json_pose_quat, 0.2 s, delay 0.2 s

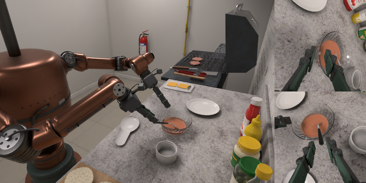R 670 193 1024, 45 50 -74, 74 -67 -1, 30. L 668 368 1001, 68 -5 -73, 48 -73 48, 26. Camera 976 -408 1506, -48 75 -46, 85 52 -3
{"right": {"position": [0.670, 0.193, 1.024], "rotation": [0.147, -0.854, -0.377, -0.327], "gripper": 0.030}, "left": {"position": [0.668, 0.368, 1.001], "rotation": [0.152, 0.870, 0.331, 0.332], "gripper": 0.026}}

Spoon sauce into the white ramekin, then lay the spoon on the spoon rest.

{"right": {"position": [0.689, 0.212, 0.992], "rotation": [0.144, -0.854, -0.378, -0.328], "gripper": 0.000}, "left": {"position": [0.696, 0.365, 0.971], "rotation": [0.152, 0.870, 0.331, 0.331], "gripper": 0.000}}
